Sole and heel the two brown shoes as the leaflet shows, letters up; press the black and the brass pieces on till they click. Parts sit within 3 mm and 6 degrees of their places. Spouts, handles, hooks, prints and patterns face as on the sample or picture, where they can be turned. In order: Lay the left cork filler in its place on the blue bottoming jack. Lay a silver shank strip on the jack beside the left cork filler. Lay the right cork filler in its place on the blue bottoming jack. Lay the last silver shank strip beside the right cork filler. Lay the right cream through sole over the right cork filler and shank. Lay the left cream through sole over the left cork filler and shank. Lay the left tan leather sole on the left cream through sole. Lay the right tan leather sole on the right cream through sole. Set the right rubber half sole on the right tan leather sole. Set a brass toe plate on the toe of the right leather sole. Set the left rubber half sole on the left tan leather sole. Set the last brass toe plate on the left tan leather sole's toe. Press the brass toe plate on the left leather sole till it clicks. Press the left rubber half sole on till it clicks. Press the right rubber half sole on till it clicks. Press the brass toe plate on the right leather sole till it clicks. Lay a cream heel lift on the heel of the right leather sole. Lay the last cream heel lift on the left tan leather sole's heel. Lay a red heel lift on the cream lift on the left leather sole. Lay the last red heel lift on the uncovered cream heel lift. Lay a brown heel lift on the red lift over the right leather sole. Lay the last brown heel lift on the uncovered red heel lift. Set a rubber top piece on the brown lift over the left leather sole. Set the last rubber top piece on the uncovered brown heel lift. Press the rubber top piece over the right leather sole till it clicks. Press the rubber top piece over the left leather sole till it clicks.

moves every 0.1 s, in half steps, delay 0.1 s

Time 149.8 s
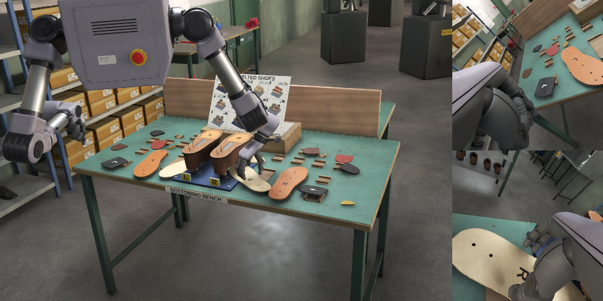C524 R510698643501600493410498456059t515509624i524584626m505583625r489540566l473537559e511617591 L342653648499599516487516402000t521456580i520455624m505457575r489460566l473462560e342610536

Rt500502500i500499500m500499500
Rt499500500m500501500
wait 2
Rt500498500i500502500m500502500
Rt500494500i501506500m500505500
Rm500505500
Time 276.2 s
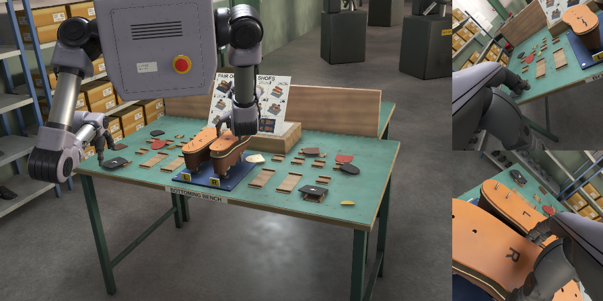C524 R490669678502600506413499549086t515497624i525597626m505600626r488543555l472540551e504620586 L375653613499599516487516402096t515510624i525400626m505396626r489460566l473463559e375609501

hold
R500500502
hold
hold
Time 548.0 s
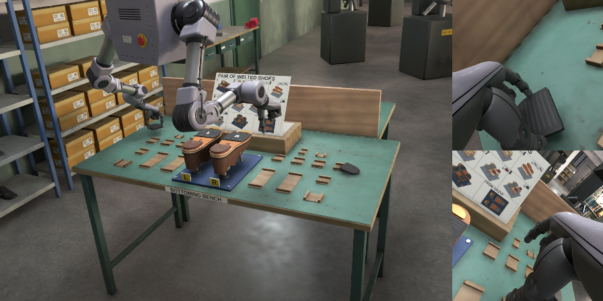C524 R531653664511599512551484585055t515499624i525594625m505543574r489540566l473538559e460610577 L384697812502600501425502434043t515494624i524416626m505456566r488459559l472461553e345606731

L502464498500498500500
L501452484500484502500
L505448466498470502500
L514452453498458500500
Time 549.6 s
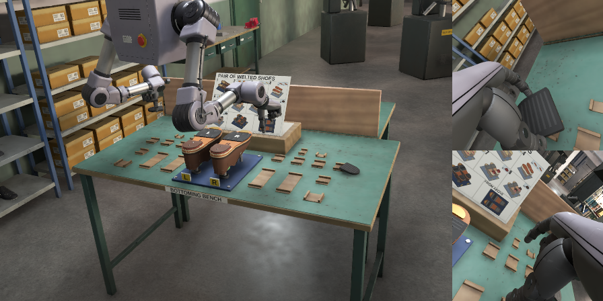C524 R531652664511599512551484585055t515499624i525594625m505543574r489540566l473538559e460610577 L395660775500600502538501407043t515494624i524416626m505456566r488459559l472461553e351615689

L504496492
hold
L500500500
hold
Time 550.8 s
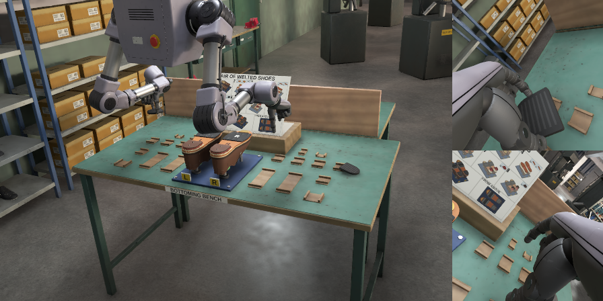C524 R544653663510599513541485590055t515499624i525594625m505543574r489540566l473538559e484610569 L397659756500600500553500415043t515494624i524416626m505456566r488459559l472461553e368617665

B501444545
L502500498500500502500 B501440549
B502436552
L500500502 B502431556
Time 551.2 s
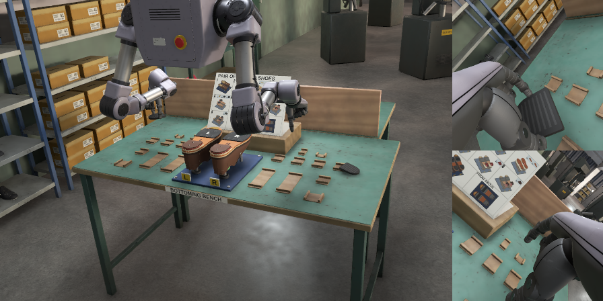C524 R559653664508599514530484594055t515499624i525594625m505543574r489540566l473538559e506610563 L402659738499600501563501422043t515494624i524416626m505456566r488459559l472461553e381617647

B502430557
B502430558
B502428559
B502429558
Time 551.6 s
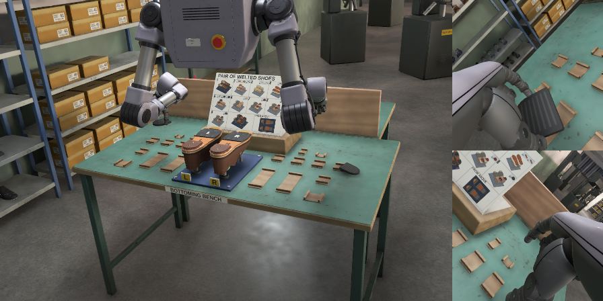C524 R579653668506599515513484598055t515499624i525594625m505543574r489540566l473538559e545610560 L412659714499600500576501435043t515494624i524416626m505456566r488459559l472461553e407617621

B502430556
B502433554
B502438551
B502442548
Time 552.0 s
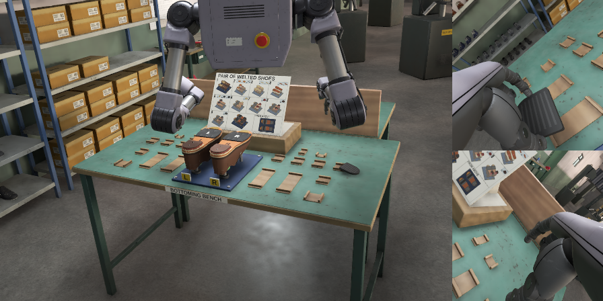C524 R601653676503599516495485599055t515499624i525594625m505543574r489540566l473538559e591610565 L428659690499600500586501450043t515494624i524416626m505456566r488459559l472461553e444617596

B501445545
B500450540
B500457535
B500464530
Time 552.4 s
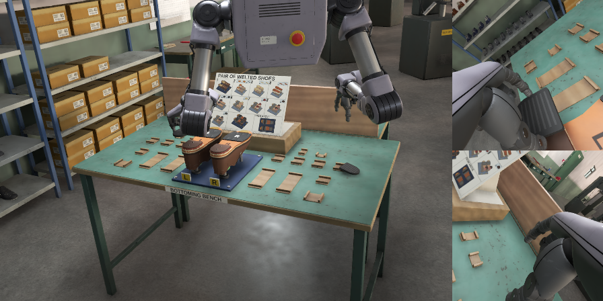C524 R614653684501599516482485597055t515499624i525594625m505543574r489540566l473538559e618610572 L440659676499600500592501461043t515494624i524416626m505456566r488459559l472461553e468617585

B500472523
B500479517
B500487510
hold
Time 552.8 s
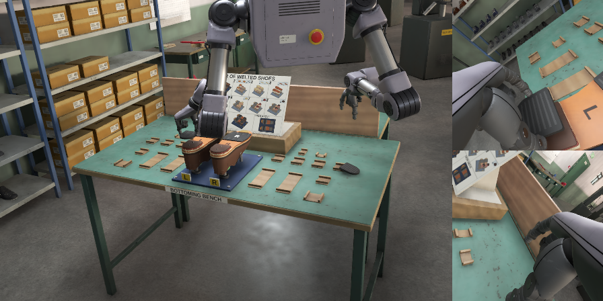C524 R619652688500599516477484596055t515499624i525594625m505543574r489540566l473538559e630610576 L446659671499600500594501466043t515494624i524416626m505456566r488459559l472461553e479617581

hold
hold
hold
hold
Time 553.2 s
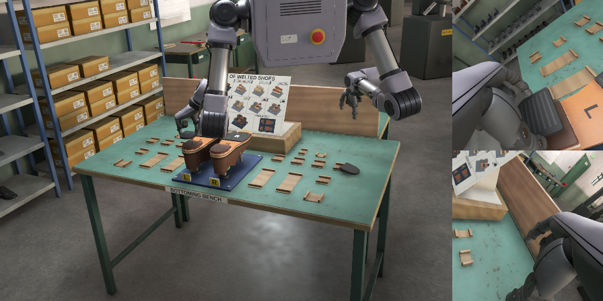C524 R619653688500599516477484596055t515499624i525594625m505543574r489540566l473538559e630610576 L446659671499600500594501466043t515494624i524416626m505456566r488459559l472461553e479617581

hold
hold
L508506496
L514512493500498500500
L510522494
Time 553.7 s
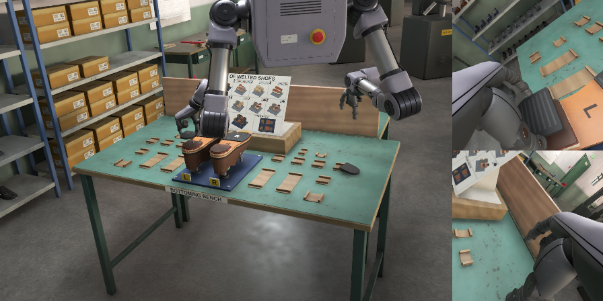C524 R619653688500599516477484596055t515499624i525594625m505543574r489540566l473538559e630610576 L446659671499600500594501466043t515494624i524416626m505456566r488459559l472461553e480618581

L502528498
L500520500
hold
L500500500
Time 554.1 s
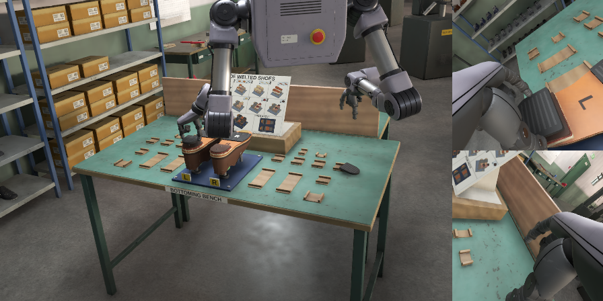C524 R619653688500599516477484596055t515499624i525594625m505543574r489540566l473538559e630610576 L448664670499600500594501467043t515494624i524416626m505456566r488459559l472461553e484618580

hold
hold
hold
L500504502
L500508502
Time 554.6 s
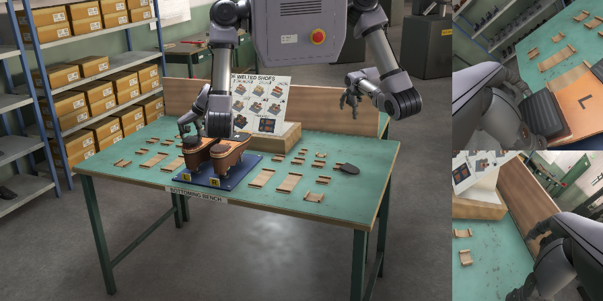C524 R619653688500599516477484596055t515499624i525594625m505543574r489540566l473538559e630610576 L448664670499600500594501467043t515494624i524416626m505456566r488459559l472461553e484618580

L500510502502500498500
L500510500
L500510500
L502506500
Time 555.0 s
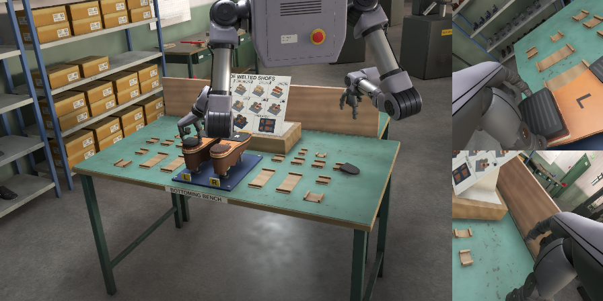C524 R619653688500599516477484596055t515499624i525594625m505543574r489540566l473538559e630610576 L448667670500600501594501467043t515494624i524416626m505456566r488459559l472461553e484618580

L502502500
Lt502494500
hold
L502500502
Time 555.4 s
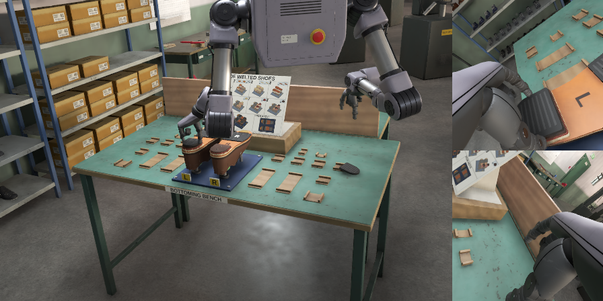C524 R619653688500599516477484596055t515499624i525594625m505543574r489540566l473538559e630610576 L448667670500600501594501467043t515494624i524416626m505456566r488459559l472461553e484618580

L500500502
L498500502
hold
L498500502
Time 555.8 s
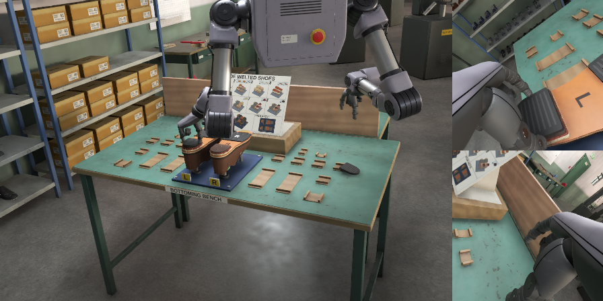C524 R619653688500599516477484596055t515499624i525594625m505543574r489540566l473538559e630610576 L448667670500600501594501467044t515494624i524416626m505456566r488459559l472461553e484618580

L498500500
hold
L500500498
L502500498
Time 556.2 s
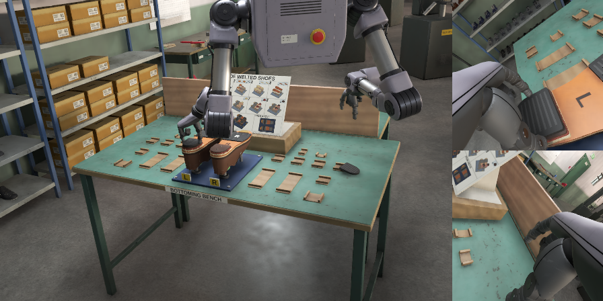C524 R619653688500599516477484596055t515499624i525594625m505543574r489540566l473538559e630610576 L448667670500600501594501467044t515495624i524416626m505456566r488459559l472461553e483618580

hold
L502500502
hold
L500502502
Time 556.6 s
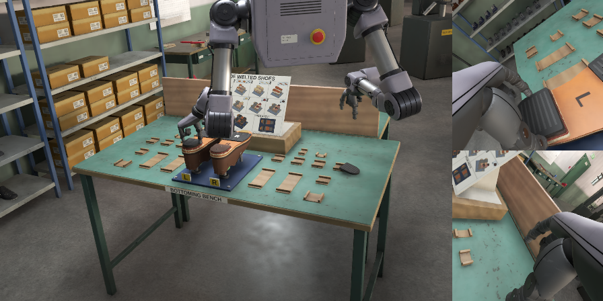C524 R619653688500599516477484596055t515499624i525594625m505543574r489540566l473538559e630610576 L448667670500600501594501467044t515494624i524416626m505456566r488459559l472461553e484618580

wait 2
Lt501496500i500505500
Lt500499500i500502500
Lt500501500i500499500
hold
Lt500501500i500499500
Li500499500
Lt500503500i500497500
Lt501504500i501494500m500501502r500500502l500501502
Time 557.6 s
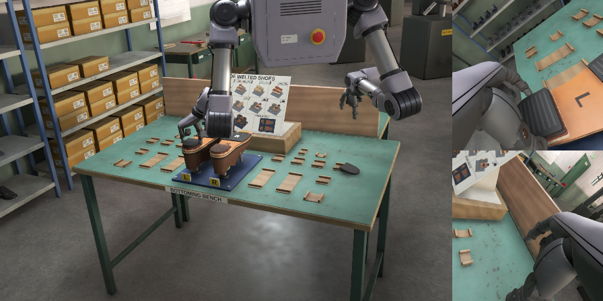C524 R619653688500599516477484596055t515499624i525594625m505543574r489540566l473538559e630610576 L448668670500600501594501467047t515496624i524414626m505456566r488459559l472461553e484618580

Lt500504500m500501505r500501504l500501504
Lt500501500m500500506r500501505l500501504
L500498500m500500505r500501505l500501504
L500488498m500500503
